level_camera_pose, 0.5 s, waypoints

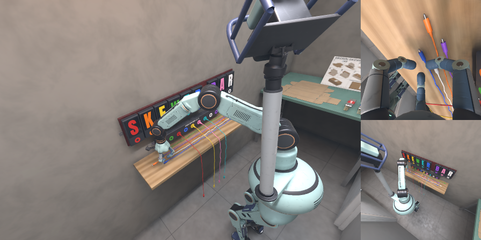R -185 813 764, 0 100 0, 27 0 96, 23, tips 0 -19 132, 17 9 132, -17 10 132. Base. Camera 1661, -6 56 83, 99 10 0
R454703441500600500527500596023t500500500i500500500m500500500 B500500500

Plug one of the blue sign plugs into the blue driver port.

R453716441500600500536500593023
